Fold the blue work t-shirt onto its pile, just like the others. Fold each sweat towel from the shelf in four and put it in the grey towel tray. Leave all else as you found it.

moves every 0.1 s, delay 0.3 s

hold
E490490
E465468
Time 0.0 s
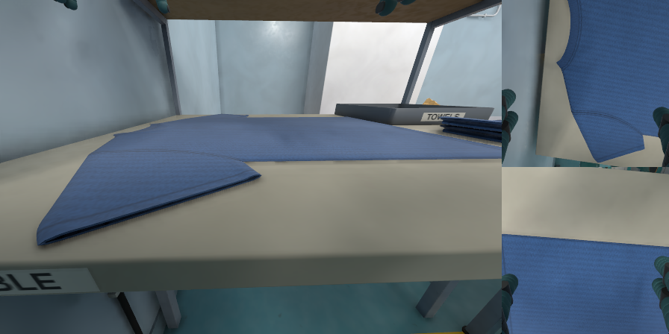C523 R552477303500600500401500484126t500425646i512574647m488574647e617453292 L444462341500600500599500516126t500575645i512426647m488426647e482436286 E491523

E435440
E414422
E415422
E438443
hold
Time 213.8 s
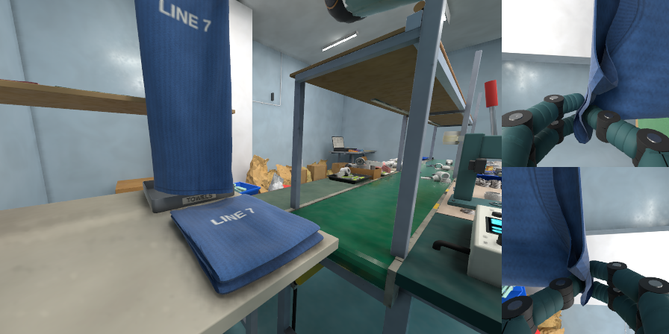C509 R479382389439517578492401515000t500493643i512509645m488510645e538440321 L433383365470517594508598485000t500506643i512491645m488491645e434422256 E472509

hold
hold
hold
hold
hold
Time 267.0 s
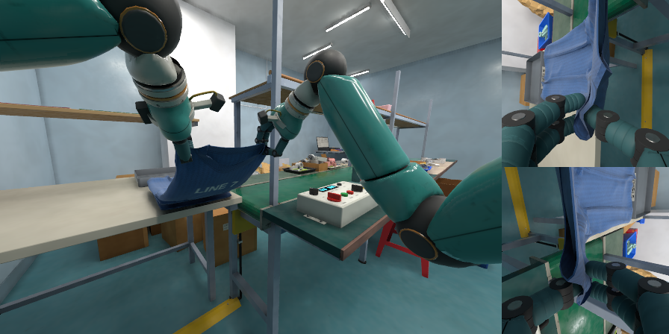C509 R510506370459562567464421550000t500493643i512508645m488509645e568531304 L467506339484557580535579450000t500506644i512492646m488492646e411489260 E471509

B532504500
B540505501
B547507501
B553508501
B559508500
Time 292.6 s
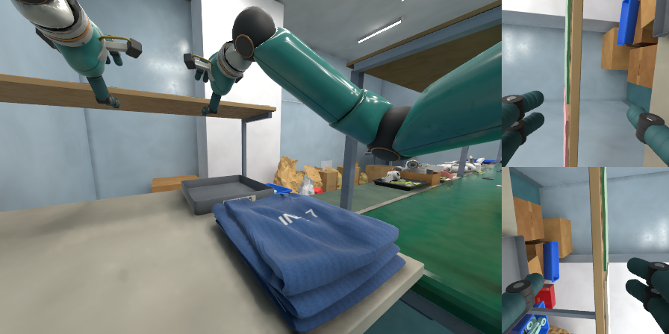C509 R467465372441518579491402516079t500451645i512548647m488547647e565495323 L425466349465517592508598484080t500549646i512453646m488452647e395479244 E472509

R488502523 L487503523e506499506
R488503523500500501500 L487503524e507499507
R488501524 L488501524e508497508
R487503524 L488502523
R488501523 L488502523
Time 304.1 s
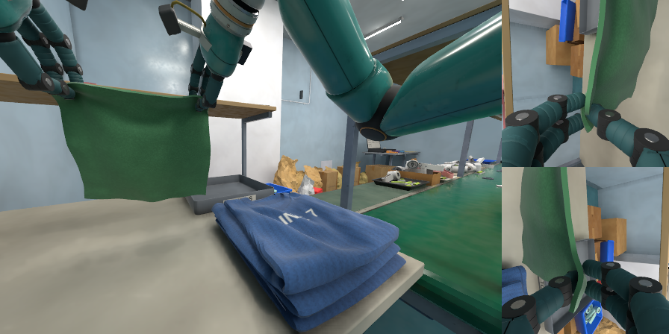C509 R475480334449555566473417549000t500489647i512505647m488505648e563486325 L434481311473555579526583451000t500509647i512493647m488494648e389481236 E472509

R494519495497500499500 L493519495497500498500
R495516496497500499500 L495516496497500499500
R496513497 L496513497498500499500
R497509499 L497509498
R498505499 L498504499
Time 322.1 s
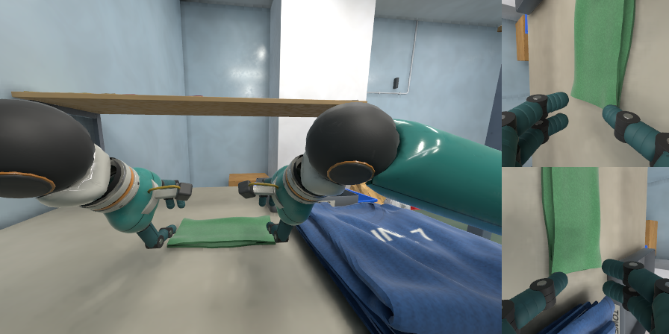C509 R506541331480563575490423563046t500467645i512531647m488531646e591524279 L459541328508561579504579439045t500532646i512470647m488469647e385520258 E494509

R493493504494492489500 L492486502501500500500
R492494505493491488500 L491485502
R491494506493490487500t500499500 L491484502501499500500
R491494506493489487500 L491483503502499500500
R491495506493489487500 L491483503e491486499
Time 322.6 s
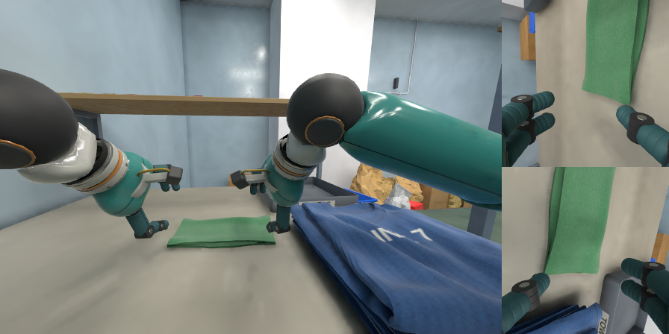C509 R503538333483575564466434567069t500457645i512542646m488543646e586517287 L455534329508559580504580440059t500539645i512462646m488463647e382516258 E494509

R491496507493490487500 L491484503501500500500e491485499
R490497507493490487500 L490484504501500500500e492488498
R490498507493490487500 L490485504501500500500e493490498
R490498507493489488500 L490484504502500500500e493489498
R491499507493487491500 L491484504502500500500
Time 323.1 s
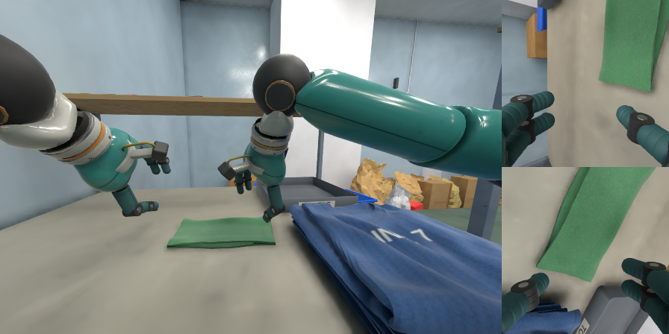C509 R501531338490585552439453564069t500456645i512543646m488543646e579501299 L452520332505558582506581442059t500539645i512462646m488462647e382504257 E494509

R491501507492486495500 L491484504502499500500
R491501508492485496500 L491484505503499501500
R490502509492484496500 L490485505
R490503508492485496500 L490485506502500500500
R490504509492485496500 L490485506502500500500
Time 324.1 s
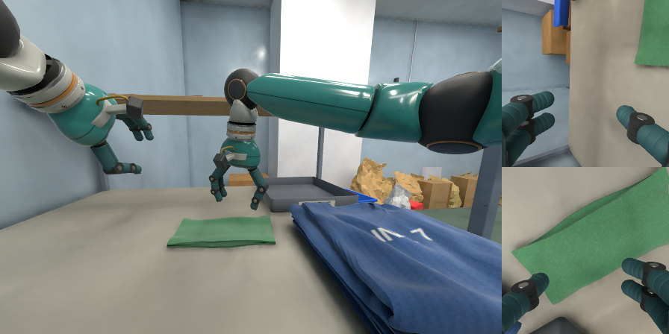C509 R488539345493598521406487531069t500456645i512543646m488543646e559496301 L440509337505551586504586448059t500539645i512462646m488462647e372499256 E494509

R490509509493487496500 L491488507502499500500
R491508508494488497500 L492489506502499500500
R492507506495490497500 L494491505
R494506505496492498500 L495492505501500500500
R495504504498494498500 L496494504
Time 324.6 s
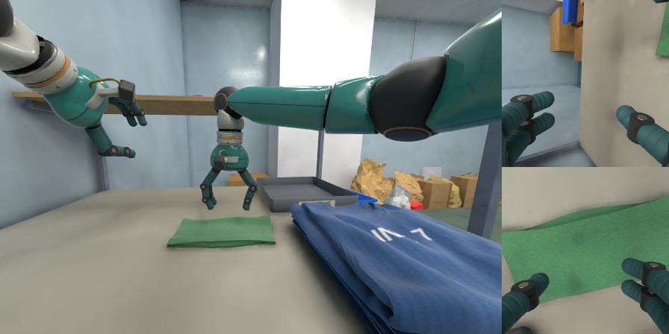C509 R483544349497600505400497507069t500456645i512543646m488543646e545492301 L435502341504548588504588452059t500539645i512462646m488462647e370496255 E494509

R498503503499497499500 Le498495499
hold
hold
hold
R500508500
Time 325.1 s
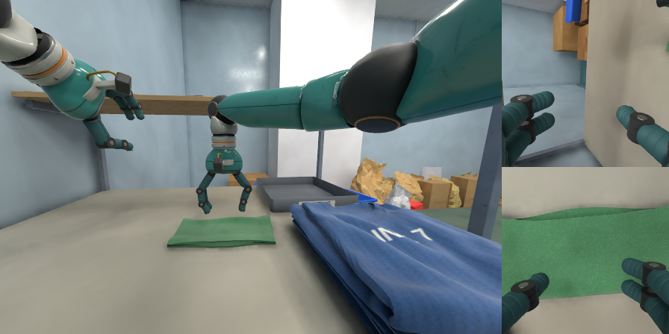C509 R481546351500600500400500498069t500456645i512543646m488543646e537490300 L433499343504547588504588453059t500539645i512462646m488462647e370493255 E494509

R500515500
R501519500
R501519500500499499500
R500520500
R500517501
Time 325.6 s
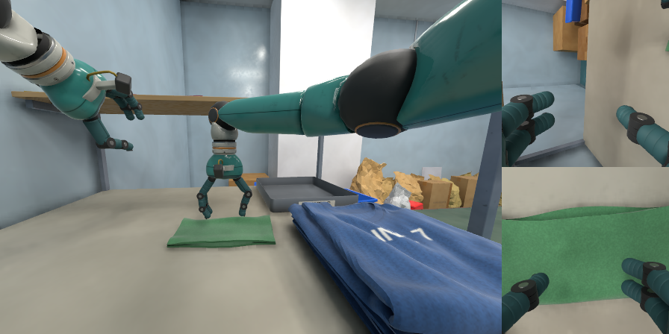C509 R481552351500600500400500498069t500456645i512543646m488543646e536493300 L433499343504547588504588453059t500539645i512462646m488462647e370493255 E494509

R501510501
hold
hold
hold
hold
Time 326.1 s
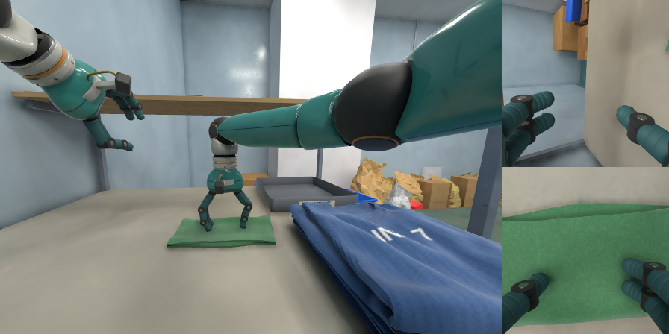C509 R481558351500600500400500497070t500456645i512543646m488543646e535496298 L433499343504547588504588453059t500539645i512462646m488462647e370493255 E494509

R500502499
hold
R500503500
hold
R500502500
R500503500
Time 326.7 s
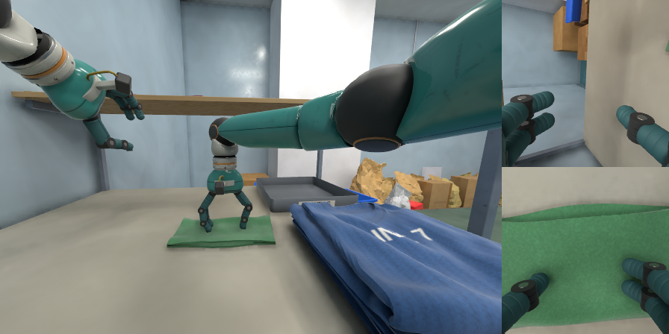C509 R481558351500600500400500497070t500456645i512543646m488543646e535496298 L433499343504547588504588453059t500539645i512462646m488462647e370493255 E494509

Rm500500501
Rt500501500
Rt500506500i500496500m500495500
R500503500t500512499i500491499m500491499
Rt500515498i500488499m500488499
R501503500t500515498i500487499m500487499
R501503500t500509499
Ri500494500
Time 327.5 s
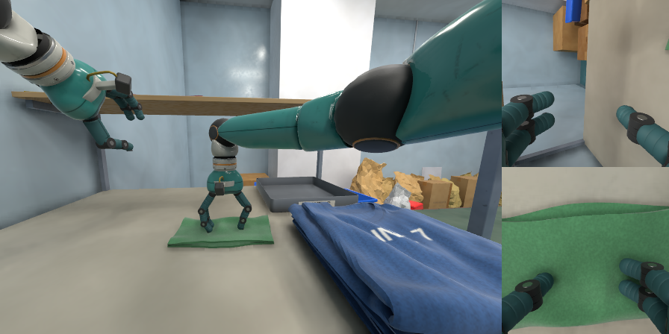C509 R481559351500600500400500497050t500468644i512535645m488535646e535496298 L433499343504547588504588453059t500539645i512462646m488462647e370493255 E494509

R501503500t500499501i500499501m500499501
Rt500494502i500504501m500503501
Rt500491502i500506501m500506501
Rt500491501i500507501m500506501
Rt500492501i500507501m500507501
Rt500493501i500506501m500506501
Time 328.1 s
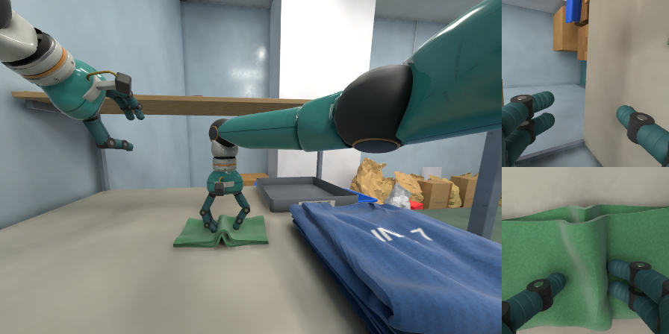C509 R481559351500600500400500497042t500471645i512530646m488530646e535496298 L433499343504547588504588453059t500539645i512462646m488462647e370493255 E494509

Rt500494501i500506501m500506501
Rt500499500i500502501m500502501
R500503500t500506499i500496500m500496500
Rt500512498i500491499m500491499
Rt500517497i500487498m500487498
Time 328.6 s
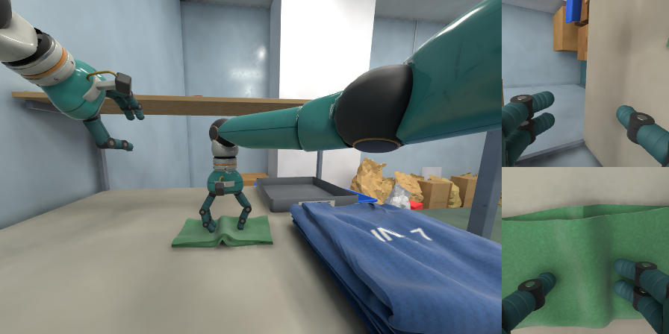C509 R481559351500600500400500497055t500462646i512535646m488535646e535496298 L433499343504547588504588453059t500539645i512462646m488462647e369493255 E494509

Rt500515497i500488498m500488498
Ri500491499m500491499
Rt500504500i500495500
R501503500t500499501i500499501m500498500
Rt500494502i500504501m500503501
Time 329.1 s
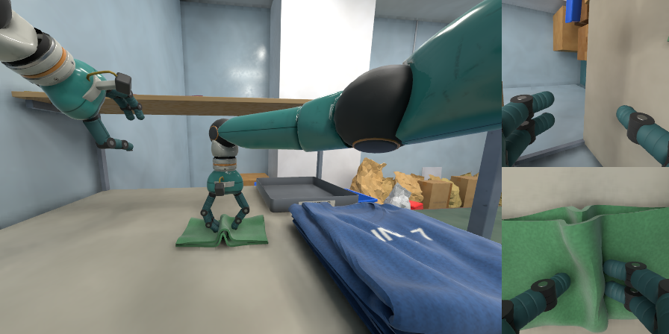C509 R481559351500600500400500497026t500480642i512523644m488523645e535496298 L433499343504547588504588453059t500539645i512462646m488462647e370493255 E494509

R501503500t500491503i500506502m500506502
Rt500491502i500507502m500506502
Rt500492502i500507502m500507502
Rt500493501i500507501
Ri500507501m500506501
Rt500498500i500503501m500503501
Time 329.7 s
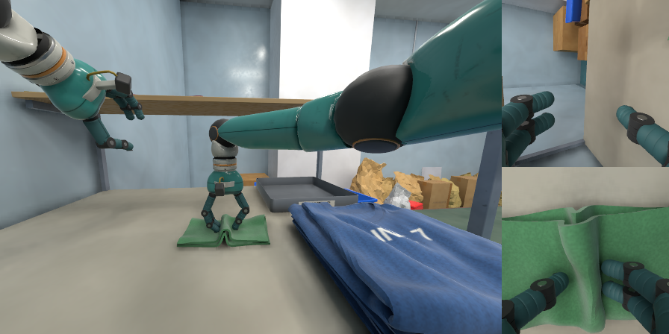C509 R481559351500600500400500497034t500473645i512524646m488524646e535496298 L433499343504547588504588453059t500539645i512462646m488462647e369493255 E494509

Rt500506499i500497500m500497500
R500503500t500512498i500492499m500492499
Rt500516496i500488498m500488498
Rt500514496i500489497m500489497
Rt500510497i500491498m500491498
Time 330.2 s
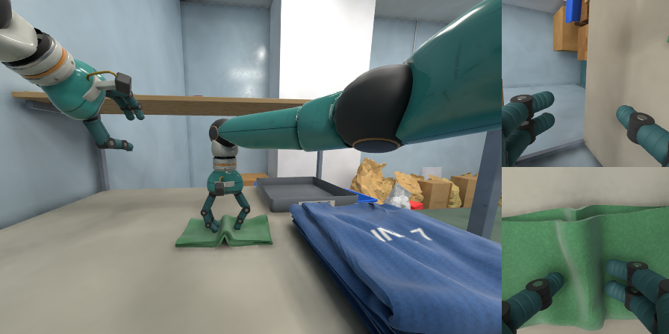C509 R481559351500600500400500497033t500475645i512525646m488525646e535496298 L433499343504547588504588453059t500539645i512462646m488462647e369493255 E494509

Rt500505499m500494499
R501503500t500502500i500496500
Rt500500501i500498501m500497500
R501503500t500498502i500500501m500499501
Rt500497502i500501501m500500501
Rt500497502i500501501
R501504500t500498501i500500501
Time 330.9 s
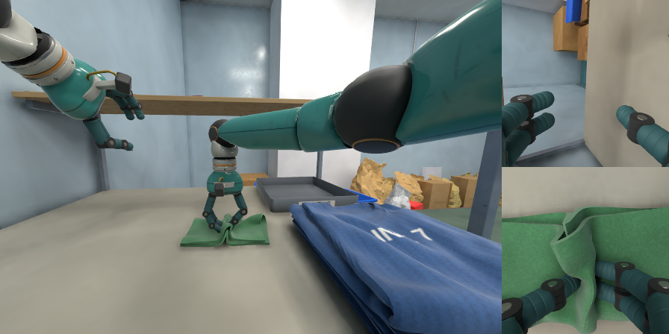C509 R481559351500600500400500497012t500485643i512515645m488515645e535497298 L433499343504547588504588453059t500539645i512462646m488462647e370493255 E494509

Rt500499501
Rt500501500i500499500m500498500
Rt500505498i500495499m500495499
R501503500t500510497i500492498m500491498
Rt500510497i500492498
Rt500509497i500492498m500492498
Rt500509497i500492498m500492498
Rt500509496
Rt500510496i500492497m500491497
R501504500
Ri500492497
hold
hold
R501503500
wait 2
R501497500
R501489500
R501482500i500492497
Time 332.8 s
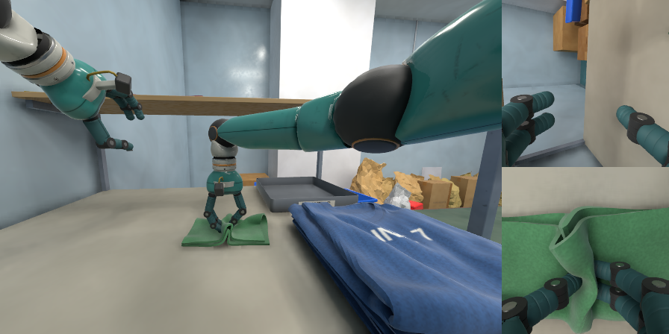C509 R481559351500600500400500497006t500488643i512511645m488511645e534496298 L433499343504547588504588453059t500539645i512462646m488462647e370493255 E494509

R500477500t500510496
R499475500499501500500
R499473501500502500500
R500472501501505500500i500491497m500491497
R501472501503510501500
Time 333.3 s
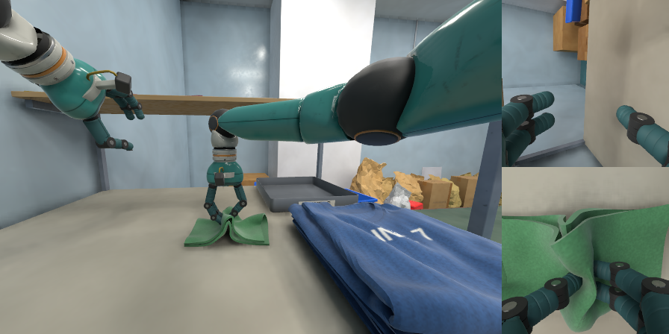C509 R483545353500600500400500495005t500489643i512511645m488511645e539487303 L435493343502547588505588453059t500539645i512462646m488462647e374488254 E494509

R502472501504513502500
R503473503505514501500t500511495
R502476503505514501500
R502479503505514501500
R503485503505514502500
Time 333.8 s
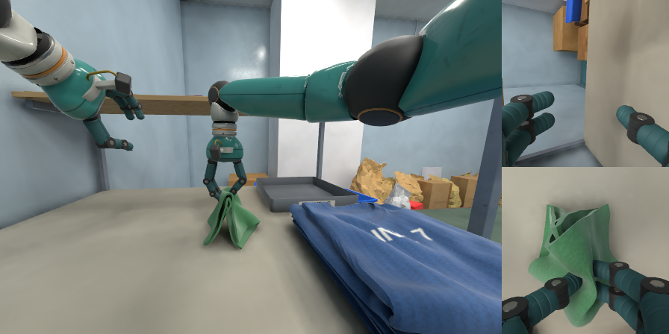C509 R482534352499600506401498516005t500489644i512510645m488510645e540487301 L433499343504547588504588453059t500539645i512462646m488462647e370493255 E494509

R504489503505514503500 L500500500
R504493503505514503500e512499502
R505494503505514504500e514500502
R505495502505514505500
R507496503505514505500
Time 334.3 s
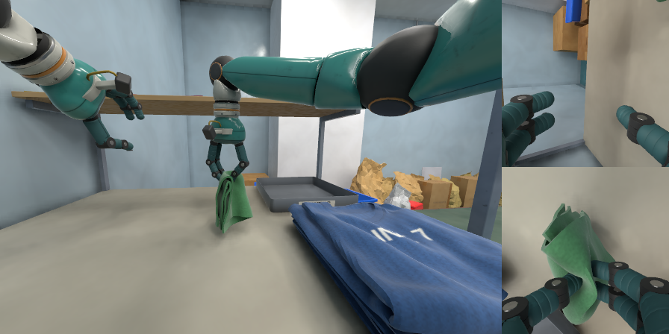C509 R483526353498599515408492538004t500489644i512510645m488510645e545485302 L433499343504547588504588453059t500539645i512462646m488462647e370493255 E494509

R507496502505513505500i500492497
R507497502505513504500
R507497502506513504500
R508498503506514505500
R509498503505514505500
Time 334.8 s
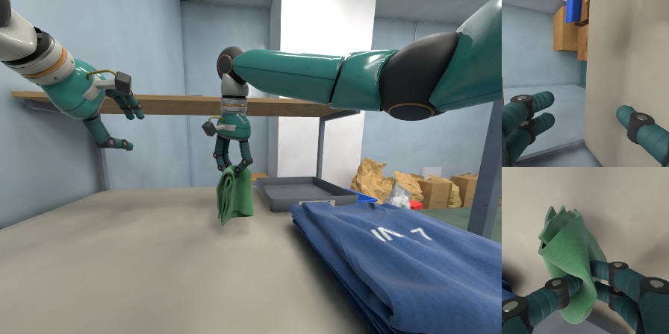C509 R487523355495596527423479560004t500489644i512510645m488510645e553487303 L433499343504547588504588453059t500539645i512462646m488462647e369493255 E494509

R509498502505513505500
R509498502506513504500
R509499503506514504500
R510500503505514505500
R510500503505513505500i500492497
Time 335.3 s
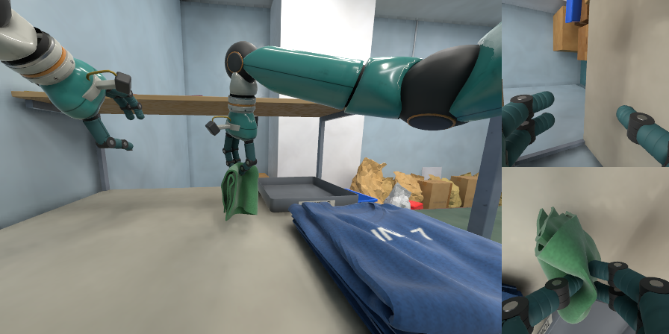C509 R491522356494592538441466573004t500489644i512510645m488510645e559490302 L433499343504547588504588453059t500539645i512462646m488462647e369493255 E494509

R510500503506513506500
R511500503507512507500
R511500503507511507500
R512501503507510507500
R511501503506509507500
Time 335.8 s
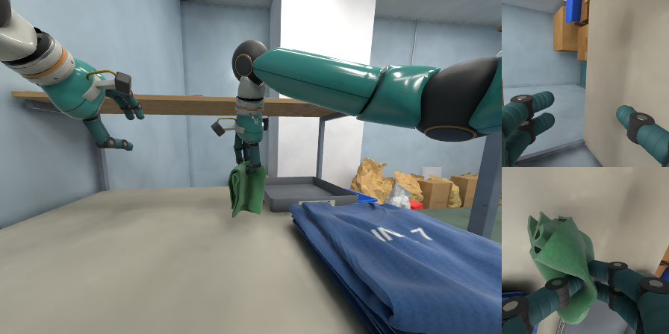C509 R496522358496587549465453581003t500489644i512509645m488510645e565495301 L433499343504547588504588453059t500539645i512462646m488462647e369493255 E494509

R510500503505508506500m500491497
R509500503505508505500e511503497
R508501503504507505500
R507501502503505504500m500491496
R506500501503504503500t500511495
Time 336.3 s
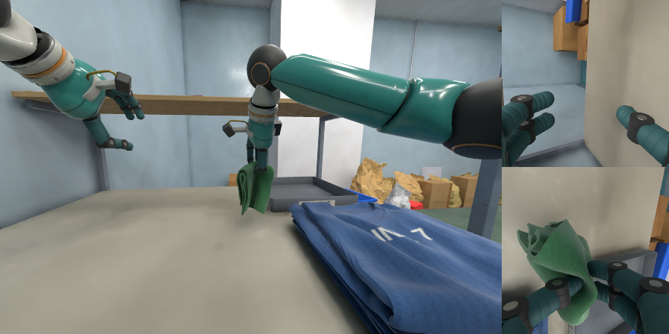C509 R502522360495580559485440579003t500489643i512509645m488510646e572499299 L433499343504547588504588453059t500539645i512462646m488462647e369493255 E494509

R503499501i500492497
hold
hold
hold
hold
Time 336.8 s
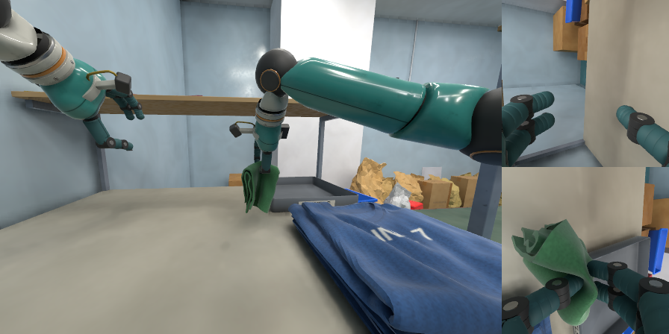C509 R505522361495577564494436576003t500490643i512509645m488510646e575500298 L433499343504547588504588453059t500539645i512462646m488462647e369493255 E494509

hold
hold
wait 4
R502499505501500500500
R505498511
R508497517502500500500
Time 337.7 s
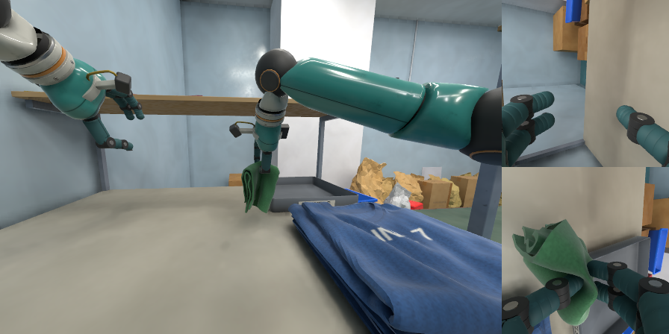C509 R505522361495577564494436577003t500489643i512509645m488510646e575500298 L433499343504547588504588453059t500539645i512462646m488462647e369493255 E494509

R510497520503500501500
R513497524504500501500
R516496527504500500500
R518496528504500500500
R519497527505500501500
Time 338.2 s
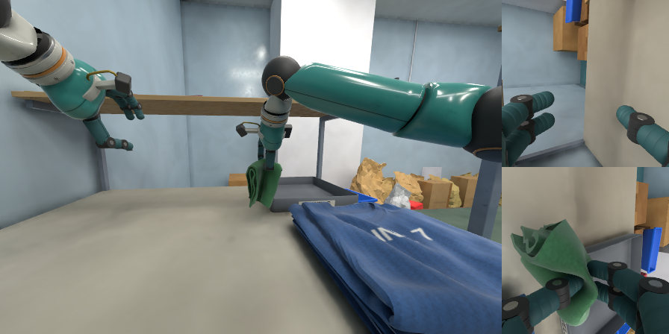C509 R510520370495574567494433574003t500490643i512509645m488510646e576499297 L433499343504547588504588453059t500539645i512462646m488462647e370493255 E494509

R520498526505500501500
R522499525505500501500
R523500524505500500500
R524501523505500500500
R525500521505500501500e511497497
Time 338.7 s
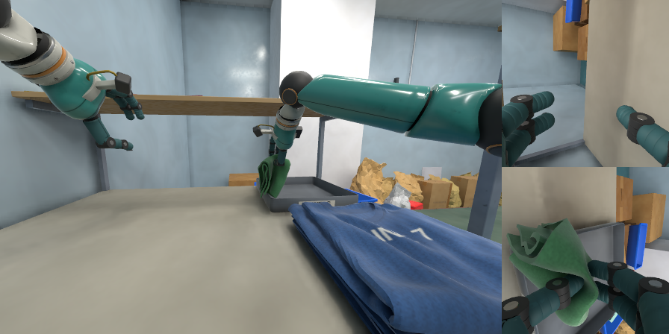C509 R520519385494568573495427568003t500490643i512510645m488510646e580498296 L433499343504547588504588453059t500539645i512462646m488462647e369493255 E494509

R527502520505500501500
R528504519505500500500
R529505519504500500500
R529504518504500501500
R531505517505500501500
